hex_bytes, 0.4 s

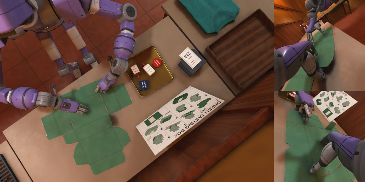R -362 1164 87, 3 100 -1, 96 -3 -28, 96, tips 16 -12 123, 21 106 124, 4 108 125, -13 107 122. L -204 1170 202, -17 97 -17, 68 24 69, 29, tips 16 -17 107, 16 -77 107, 6 -43 74, -10 -40 66. Base. Camera 1179, 0 99 15, 100 0 0

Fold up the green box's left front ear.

8008008008008008001218008008008008008007FF7E77FA8008008008D058E6CB7FE7FC7EDB2E800800800800800800800800800800800800800800800
